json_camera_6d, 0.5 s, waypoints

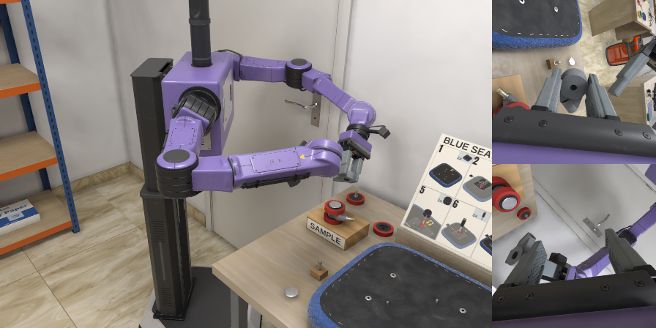R 190 -13 1239, 4 0 100, -77 -64 3, 86. L 292 31 1273, -29 87 -41, -75 -47 -47, 37. Base. Camera 883, 0 -88 -47
{"right": {"position": [0.190, -0.013, 1.239], "rotation": [-0.642, 0.767, 0.029, -0.766, -0.642, 0.032], "gripper": 0.086}, "left": {"position": [0.292, 0.031, 1.273], "rotation": [0.596, -0.169, -0.785, -0.748, -0.471, -0.467], "gripper": 0.037}, "base": [0.000, 0.000, 0.000]}

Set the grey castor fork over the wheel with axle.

{"right": {"position": [0.286, -0.024, 1.351], "rotation": [-0.494, 0.782, -0.381, -0.869, -0.457, 0.188], "gripper": 0.086}, "left": {"position": [0.371, 0.056, 1.415], "rotation": [0.557, 0.096, -0.825, -0.813, -0.139, -0.565], "gripper": 0.027}, "base": [0.000, 0.000, 0.001]}
